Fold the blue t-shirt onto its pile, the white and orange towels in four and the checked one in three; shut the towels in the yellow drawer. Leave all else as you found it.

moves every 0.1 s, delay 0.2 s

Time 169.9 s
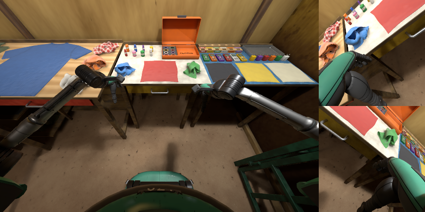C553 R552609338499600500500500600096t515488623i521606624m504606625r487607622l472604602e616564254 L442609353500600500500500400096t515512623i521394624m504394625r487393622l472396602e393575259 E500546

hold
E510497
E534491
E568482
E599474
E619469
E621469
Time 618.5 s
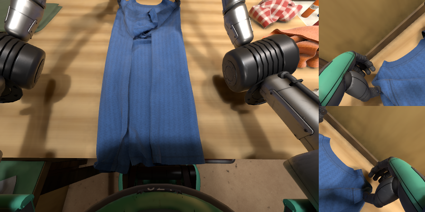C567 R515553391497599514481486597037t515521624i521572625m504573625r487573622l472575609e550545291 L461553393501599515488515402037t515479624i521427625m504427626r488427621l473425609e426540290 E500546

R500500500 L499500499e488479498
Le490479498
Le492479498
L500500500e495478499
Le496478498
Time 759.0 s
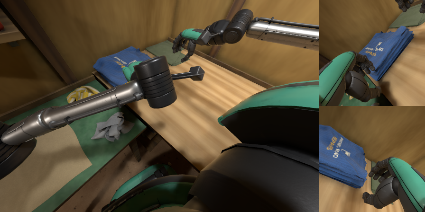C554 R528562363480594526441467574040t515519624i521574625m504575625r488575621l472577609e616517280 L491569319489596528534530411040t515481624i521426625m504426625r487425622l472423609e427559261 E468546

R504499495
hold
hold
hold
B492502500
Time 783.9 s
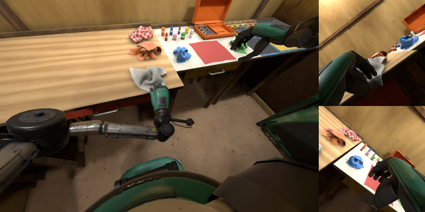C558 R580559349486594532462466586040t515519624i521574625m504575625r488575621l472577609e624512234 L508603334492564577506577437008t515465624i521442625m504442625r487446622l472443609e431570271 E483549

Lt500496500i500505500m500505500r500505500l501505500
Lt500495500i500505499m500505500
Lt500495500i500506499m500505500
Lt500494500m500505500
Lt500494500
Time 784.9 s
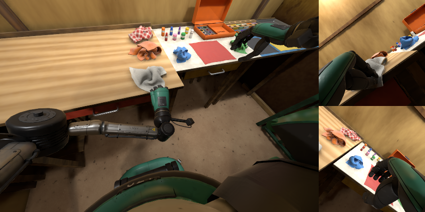C558 R579559349486594532462466586040t515519624i521574625m504575625r488575621l472577609e624512234 L508603334492564577506577437000t514457625i522450626m504451626r487454622l473451609e431570271 E483549

hold
Lt506466482
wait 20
Li497521490
L500500499t505473486i497517492m501505496r500495501l498497501
Lt502499497i499497499m500491500r499482502l496486503
L500500498t501527502i500477501m499470502r498467502l498473502
L501500497t501535501i499471500m500473500r499468500l500471500
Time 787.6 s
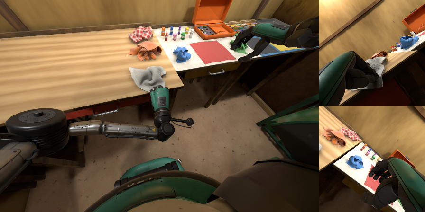C558 R579559349486594532462466586040t515519624i521574625m504575625r488575621l472577609e624512234 L508603334492564577506577437000t514452624i523448626m504451626r487451622l472449609e431570271 E483549

L501500496i499480500m500480499r501481498
L501500496t500518499i499487499m500489498r502492497l502491498
L500501496l502495498
L500501496501500500500
L500500496
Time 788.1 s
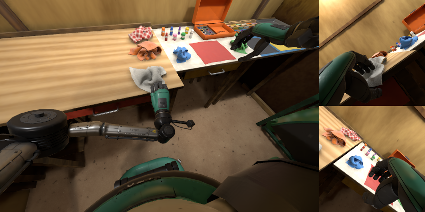C558 R579559349486594532462466586040t515519624i521574625m504575625r488575621l472577609e624512234 L508604332492564577506577437051t515487625i521421626m504421626r487418622l471418610e431570270 E483549

L501500496l500499500
L501501496
L501501496
L501500496e499507494
L501500496501500500500e498509493
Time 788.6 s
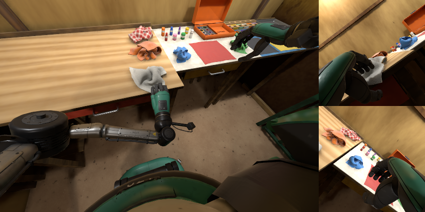C558 R579559349486594532462466586040t515519624i521574625m504575625r488575621l472577609e624512234 L508604330492563577506578437055t515489625i521418626m504418626r488417621l473415609e431571270 E483549

L500500496e499506495
L500500496
hold
L501501499
hold
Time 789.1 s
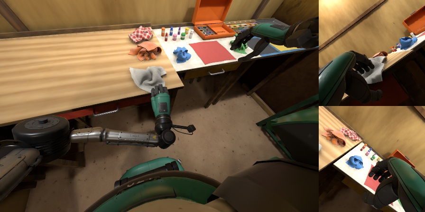C558 R579559349486594532462466586040t515519624i521574625m504575625r488575621l472577609e624512234 L509604328492562578506578438056t515489625i521418626m504418626r488417621l473415609e431574268 E483549

L500500499
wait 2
L500500501t500499500m500501500r500501500l500501500
L500500502501500500500
L500501504501499500500
L501502506501499500500
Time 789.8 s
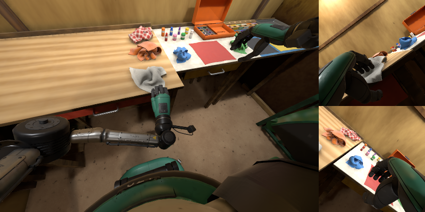C558 R579559349486594532462466586040t515519624i521574625m504575625r488575621l472577609e624512234 L509605328492562578506578438055t515489625i521418626m504418626r488417621l473415609e431575268 E483549

L501502507502498500500
L500502508502498500500
L500503508502498500500
L500503507502498500500t500498500i500502500m500502500r500503500l500502500
L500504507t500497500i500501500
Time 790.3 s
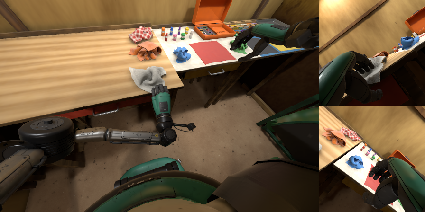C558 R579559349486594532462466586040t515519624i521574625m504575625r488575621l472577609e624512234 L509606331490560579508580440054t515488625i521418626m504419626r488418621l473416609e433575268 E483549

L499505507501499501500t501490499i500504499m500503499
L499505506t500498500i500501500m500501500
L500504504t500501500i500501500
L499503503m500499500
hold
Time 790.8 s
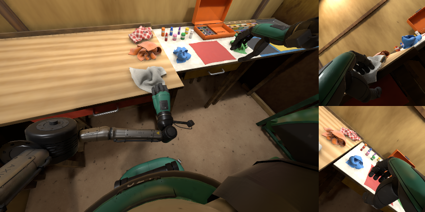C558 R579559349486594532462466586040t515519624i521574625m504575625r488575621l472577609e624512234 L509608335487558580508581443045t516482624i521421625m504422625r488420621l473418609e436576268 E483549

L500501501
hold
L500500500
hold
Lt500498500i500503500m500503500r500502500l500502500
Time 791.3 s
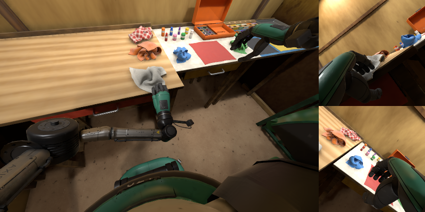C558 R579559349486594532462466586040t515519624i521574625m504575625r488575621l472577609e624512234 L509609336488558580508581443050t515485624i521421626m504421625r488420621l473418609e436576267 E483549

L499499501t500495500m500501500r500506500l500506500
L499498501t500498500m500502500r500502500l500503500
L500497501t500496500i500503500r500505500l500505500
L500497502t501488498i500507499m500504499r500504500l500504500
L500497502499500499500t500496500i500505500m500505500r500503500l500503500
L500497501498500499500t500497500i500505500r500503500l500503500
L500496501496500499500m500504501e497495504
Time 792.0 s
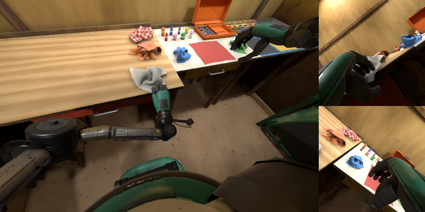C558 R579559349486594532462466586040t515519624i521574625m504575625r488575621l472577609e624512234 L508608337488558580509581442036t516476624i521426625m504424625r488427621l473425609e436576268 E483549

L499496501494500499500t500498500i500503499m501500500r500505500l500505500
L499496501491500499500t501486497i500508498m500503499r500505500
L500495501490500499500t500497500i500504500m500505500r500503500
L500495501489500499500
L500495501488500498500
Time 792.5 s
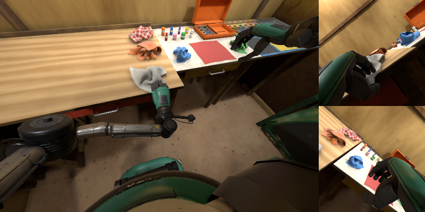C558 R579559349486594532462466586040t515519624i521574625m504575625r488575621l472577609e624512234 L508606337489567573510574434024t516470623i521433625m504429625r488433621l473430609e434574269 E483549

L500497501492500498500t500490498i500505499m500502499r500504500l500504500
Lt502479494i500511497m500504498
Li500510497r500504500l500504500
Lt500493498i500506499r500503500l500503500
L500500500t499503502i500503500m500500501r500503500l500503500
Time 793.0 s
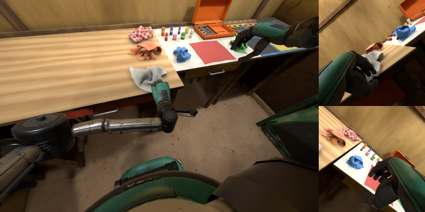C558 R580559349486594532462466586040t515519624i521574625m504575625r488575621l472577609e624512234 L508605337491576564512565425008t516459621i521438624m504435624r488436621l473434609e433573269 E483549

Lt499506502i500501500
Lt499506502r500502500l500502500
Lr500502500l500502500
Lt500504501
Lt500503501i500500501
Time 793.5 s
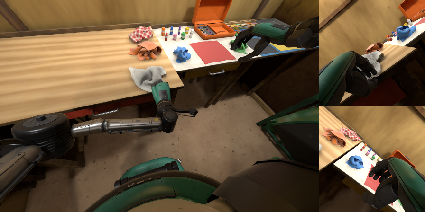C558 R580559349486594532462466586040t515519624i521574625m504575625r488575621l472577609e624512234 L508605337491576564512565425010t516462622i521438625m504436625r488440621l473438609e433573269 E483549

Lt500503501
Li500499500
Lt500502501
L500500501497500500500
L499498502492500499500t500502500i500499500r500498500l500498500
L499497502488500498500t500503500r500496500l500496500e497493503
L499496502487500498500r500495500l500495500
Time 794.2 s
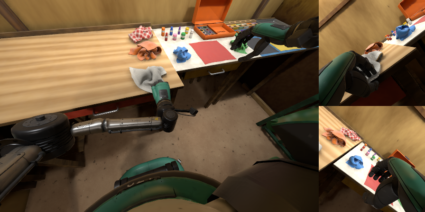C558 R579559349486594532462466586040t515519624i521574625m504575625r488575621l472577609e624512234 L509605337491578562512562423016t515467624i521437625m504436625r488441621l473439609e433573269 E483549

L500496502487500498500t500499500i500499500m500499500r500499500l500499500
L500496503487500498500t500494499i500501500m500501500r500503500l500502500
L499496503487500498500t501487497i499505499m500502500
L499496503486501498500t502480493i499509497m500505498l500502500
L500496503487501498500t503474488i499514495m500507497l500502500
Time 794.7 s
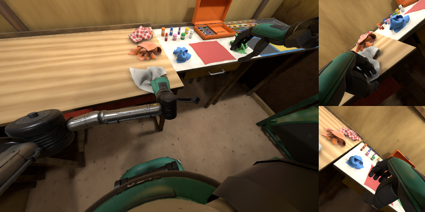C558 R579559349486594532462466586040t515519624i521574625m504575625r488575621l472577609e624512234 L508604338494591541514542410015t515466624i521437625m504436625r488439621l473436609e432571271 E483549

L500496504489500499500m500507497r500501500
L499497504491500499500t503480490i500513496
L499497503494500499500i500514495m501504499l500501500
L499498503497500500500t504481490i499515495m501505499r500501500l500501500
L499498503t503480490i499516494r500502500l500502500
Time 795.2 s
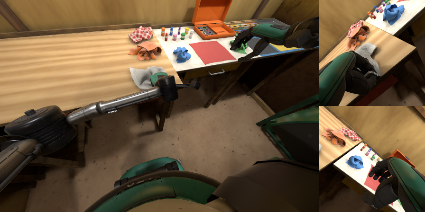C558 R579559349486594532462466586040t515519624i521574625m504575625r488575621l472577609e624512234 L508602339497598521514522403000t515453620i521440624m504441623r488441621l473439609e433569272 E483549

Lm500506498
L500499501t504479489i499517494m500506498r500502500l500502500
Lm500507498r500502500l500502500
hold
Lt504478488i499518493
Lm500507497r500501500l500501500
hold
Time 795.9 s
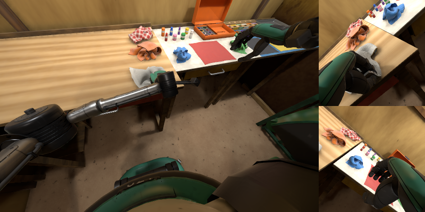C558 R579559349486594532462466586040t515519624i521574625m504575625r488575621l472577609e624512234 L508602340497598520514520403000t516453620i522440625m504442624r488444621l473442609e434568272 E483549

Lr500501500l500501500
Li497518493
Lm501507497
hold
Lt504478488
hold
L500499500
L499497500i499519492m501507497r500501500l500501500
L499494500500501500500e497495503
L498490500500502500500
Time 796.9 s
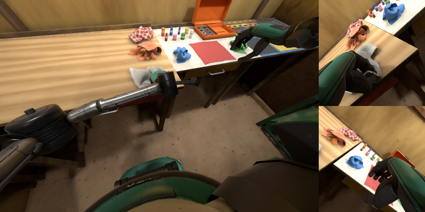C558 R579559349486594532462466586040t515519624i521574625m504575625r488575621l472577609e624512234 L508602340497598520514520403000t515452620i521440625m504443624r488445621l473443609e434568272 E483549

L497487501500502500500
L496485502500503500500
L495485501500504500500
L494484500500504500500
L494484501500504500500
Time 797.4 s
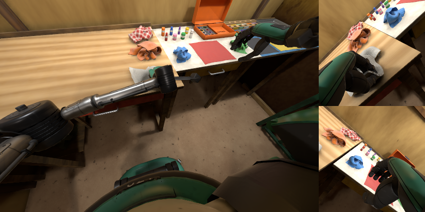C558 R579559349486594532462466586040t515519624i521574625m504575625r488575621l472577609e624512234 L507596340498598520511520403000t516452620i522440625m504442624r488446621l473444609e432566273 E483549

L493485501500505500500
L492485501500505500500
L492486501499505500500
L492486501500505500500
L492487501500504500500e489492499
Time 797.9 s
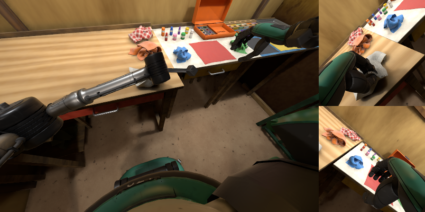C558 R580559349486594532462466586040t515519624i521574625m504575625r488575621l472577609e624512234 L503588341499598520502520402000t516452620i522440625m504442624r488446621l473444609e426563273 E483549

L494489500500503500500
L496492500500502500500
L498496500500502500500
hold
hold
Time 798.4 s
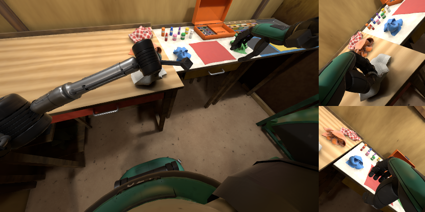C558 R579559349486594532462466586040t515519624i521574625m504575625r488575621l472577609e624512234 L500582341501598520496520402000t516452620i522440625m504443624r488446621l473444609e422560273 E483549

L500500500
hold
hold
R499500500500500501500 L498496500
R498500500499500503500 L496491501
R497499500498501505500 L493483502502501500500
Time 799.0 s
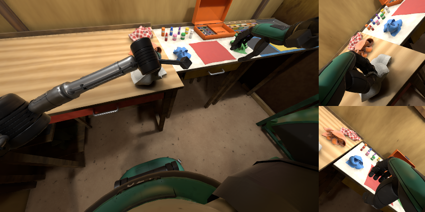C558 R579559349486594532462466586040t515519624i521574625m504575625r488575621l472577609e624512234 L500582341501598520495520402000t516452620i522440625m504443624r488446621l473444609e422560273 E483549

R496499500497501506500 L491478503
R495500501496501507500 L489473504502501499500
R495500501496501509500 L488470505503501499500
R495500501496501509500 L487469505503502500500e490486501
R495499501496501509500 L487469504503502500500e490485501
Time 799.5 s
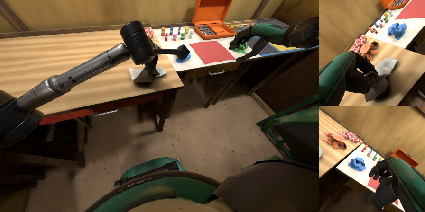C558 R577559349478594528466466588040t515519624i521574625m504575625r488575621l472577609e625514235 L496572343502597522494523403000t516452620i522440625m504442624r488446621l473444609e419557273 E483549

R494500500496501509500 L487469504503501500500e491486500
R493500500496501509500 L487470504503501500500
R492500500496501509500 L486470502503501500500
R490500500496501510500 L485471499503501500500
R487500500496501510500 L483471497503501500500
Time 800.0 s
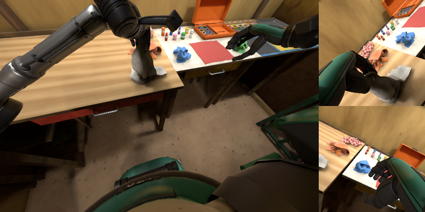C558 R574559349463590521473468591040t515519624i521574625m504575625r488575621l472577609e626517237 L489556345503596528491528404000t516452620i522440625m504442624r488446621l473444609e414549273 E483549

R486500499496501510500 L483471496503501499500
R485500499495501510500 L482472495503501499500
R484500499495501511500 L482472494503502500500
R484501499496501511500 L482472494503501500500
R484501499496501510500 L483472494503501500500e488488493
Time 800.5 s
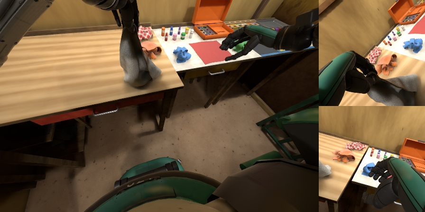C558 R567559349447584515481471594040t515519624i521574625m504575625r488575621l472577609e626519240 L480540344504594533489534406000t516452620i522440625m504442624r488446621l473444609e408545271 E483549

R484501499495501510500 L482472494503501500500e487488492
R484500499495501510500 L482472494503501499500
R484501499496501511500 L482473494503501499500
R483501499496502511500 L482472494503501500500
R482501498495502511500 L483472493503501500500
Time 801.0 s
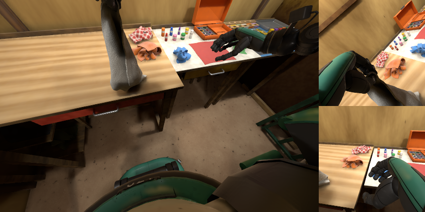C558 R557559348432573509488477596040t515519624i521574625m504575625r488575621l472577609e626522243 L471526341506592539488539409000t516452620i522440625m504442624r488446621l473444609e402539267 E483549

R481501497495501511500 L483472491503501499500
R478501496495501512500 L483473489503500500500
R475501495495501512500 L484473488503500500500
R473502494494501513500 L484473488503500500500
R472502494494502513500 L484473487503500499500
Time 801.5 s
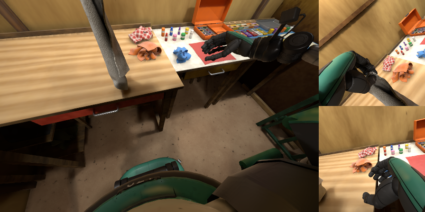C558 R547559347418558505494483598040t515519624i521574625m504575625r488575621l472577609e627524246 L461511337507590544487544411000t516452620i522440625m504442624r488446621l473444609e398535264 E483549

R472501494494502513500e499513511 L484474486503500499500
R473501494494501513500e499517511 L485474486503500500500
R475501495495501512500e499516511 L486475488503500500500
R477502495496501511500e499513510 L488478490503500500500
R483501496497501508500e499510507 L491484492e495492494
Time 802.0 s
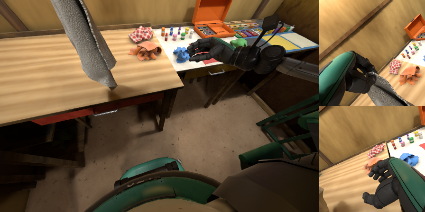C558 R532559343407537502500494600040t515519624i521574625m504575625r488575621l472577609e627530252 L453496330508587549487550414000t516452620i522440625m504442624r488446621l473444609e394530260 E483549

R489500498498501505500e500506505 L494490495
R495500499e500503503 L497495497
Re500501501
hold
hold
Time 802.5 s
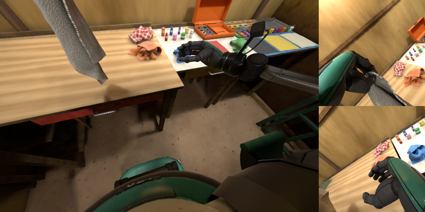C558 R523559342403525502502499600040t515519624i521574625m504575625r488575621l472577609e626534255 L449489326508585551487552416000t516452620i522440625m504442624r488446621l473444609e392526258 E483549

L500499500501500499500
B501502500
L500500500500500500500 B507511500
B514524500
B522536499
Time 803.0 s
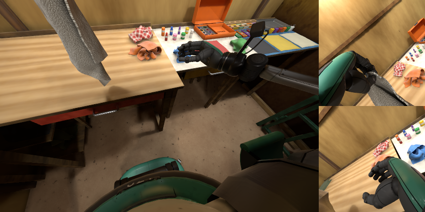C558 R523559342403525502502499600040t515519624i521574625m504575625r488575621l472577609e626534255 L449489326508585552487553416000t516452620i522440625m504442624r488446621l473444609e392526258 E483549

B527544499
B530549500
B530549500
B528546500
R502499499 B523538499
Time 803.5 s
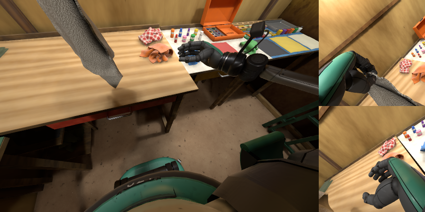C558 R523559342403525502502499600040t515519624i521574625m504575625r488575621l472577609e627534255 L449489326508585552487552416000t516452620i522440625m504442624r488446621l473444609e393526258 E483549

B517528500
B509515500
hold
hold
hold
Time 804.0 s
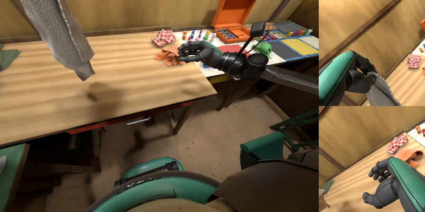C558 R524559342403526502502499600040t515519624i521574625m504575625r488575621l472577609e628534255 L449489326509585552487552416000t516452620i522440625m504442624r488446621l473444609e394526257 E483549

hold
hold
hold
L501499499
hold
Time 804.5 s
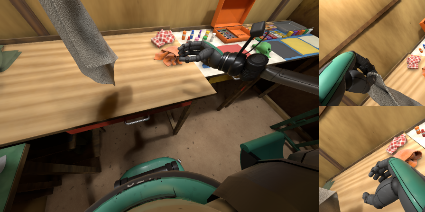C558 R523559342403525502502499600040t515519624i521574625m504575625r488575621l472577609e626534255 L449489326508585552487552416000t516452620i522440625m504442624r488446621l473444609e392526258 E483549

hold
hold
hold
E512489
E535465
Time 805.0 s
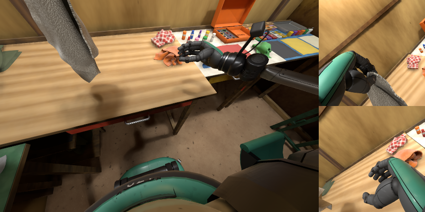C558 R523559342403525502502499600040t515519624i521574625m504575625r488575621l472577609e626534255 L449489326508585552487552416000t516452620i522440625m504442624r488446621l473444609e392526258 E483549

E559441
E568432
E554447
hold
hold
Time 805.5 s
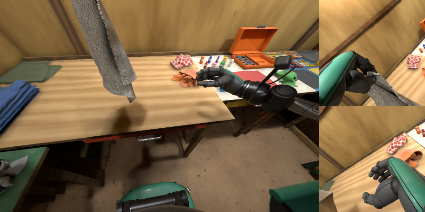C548 R544563333405525520521499598040t515519624i521574625m504575625r488575621l472577609e629538229 L468492332518585549471552420000t516452620i522440625m504442624r488446621l473444609e400530276 E494538

hold
hold
hold
hold
hold
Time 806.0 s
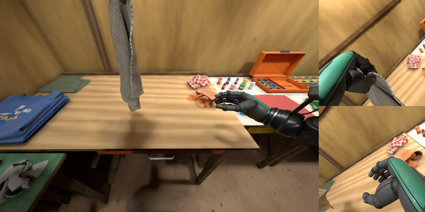C542 R555565327408525530531499595040t515519624i521574625m504575625r488575621l472577609e628540214 L480494334523585547463552423000t516452620i522440625m504442624r488446621l473444609e405532285 E500532

hold
hold
hold
hold
hold
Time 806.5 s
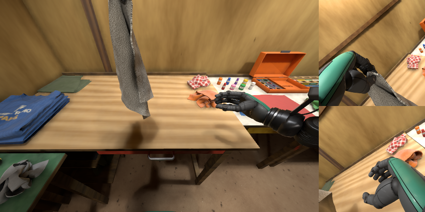C542 R555565327408525530531499595040t515519624i521574625m504575625r488575621l472577609e628540214 L480494334523585547463552423000t516452620i522440625m504442624r488446621l473444609e405532285 E500532

hold
hold
hold
hold
hold
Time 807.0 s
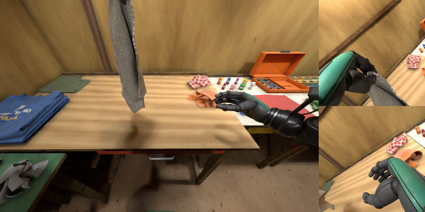C542 R555565327408525530531499595040t515519624i521574625m504575625r488575621l472577609e628540214 L480494334523585547463552423000t516452620i522440625m504442624r488446621l473444609e405532285 E500532

hold
hold
hold
hold
hold
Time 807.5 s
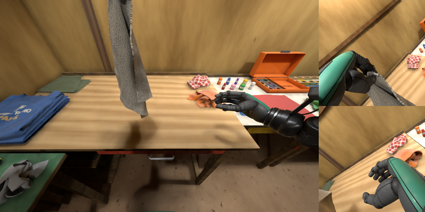C542 R555565327408525530531499595040t515519624i521574625m504575625r488575621l472577609e628540214 L480494334523585547463552423000t516452620i522440625m504442624r488446621l473444609e405532285 E500532

hold
hold
hold
hold
hold
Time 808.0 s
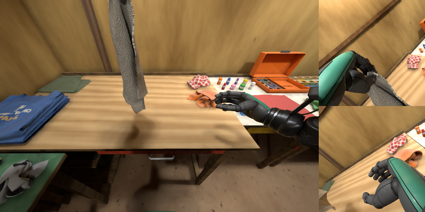C542 R555565327408525530531499595040t515519624i521574625m504575625r488575621l472577609e628540214 L480494334523585547463552423000t516452620i522440625m504442624r488446621l473444609e405532285 E500532

hold
hold
hold
hold
hold
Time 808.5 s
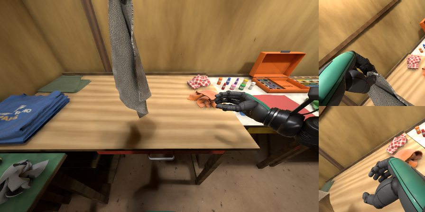C542 R555565327408525530531499595040t515519624i521574625m504575625r488575621l472577609e628540214 L480494334523585547463552423000t516452620i522440625m504442624r488446621l473444609e405532285 E500532

hold
hold
hold
hold
hold
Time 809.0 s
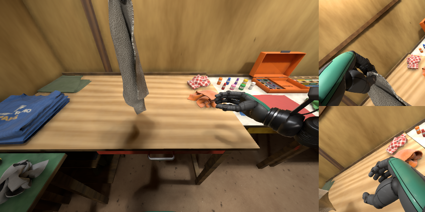C542 R555565327408525530531499595040t515519624i521574625m504575625r488575621l472577609e628540214 L480494334523585547463552423000t516452620i522440625m504442624r488446621l473444609e405532285 E500532

hold
hold
hold
hold
hold
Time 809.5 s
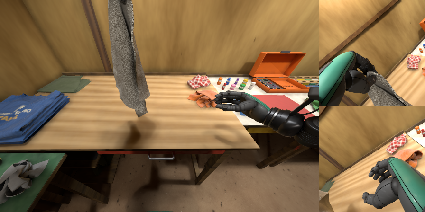C542 R555565327408525530531499595040t515519624i521574625m504575625r488575621l472577609e628540214 L480494334523585547463552423000t516452620i522440625m504442624r488446621l473444609e405532285 E500532

hold
hold
hold
hold
hold
